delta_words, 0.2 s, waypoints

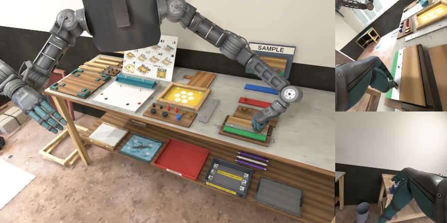R -372 440 560, 52 86 -3, 52 -34 -78, 96, tips 15 -12 123, 21 106 124, 4 106 125, -13 107 122. L 360 813 842, -1 100 -2, 100 2 8, 0, tips 17 -44 122, 15 -64 125, 7 -45 62, -10 -43 56. Base. Camera 869, -6 62 78, 100 9 0

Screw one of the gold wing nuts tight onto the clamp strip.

R right 0 L right 1 away 1 tipaway 0t499498499i501508498m500500500r500500501 B500500500
